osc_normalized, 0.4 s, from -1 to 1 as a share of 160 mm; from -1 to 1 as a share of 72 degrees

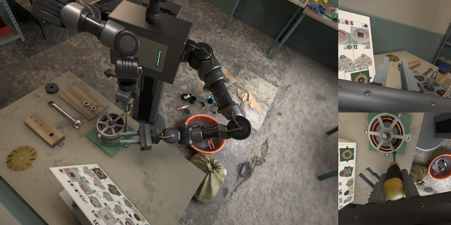R 405 32 295, 1 1 -100, -100 -1 -1, 29. L 510 57 197, 43 -90 1, -90 -43 0, 24. Base. Camera 858 215 973, -58 -1 -81, -27 95 18

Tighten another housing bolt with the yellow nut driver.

[0.000, 0.000, 0.004, -0.007, -0.001, -0.529, 1.00, 0.000, 0.000, 0.000, 0.000, 0.000, 0.000, 0.56, 0.000, 0.000, 0.000]
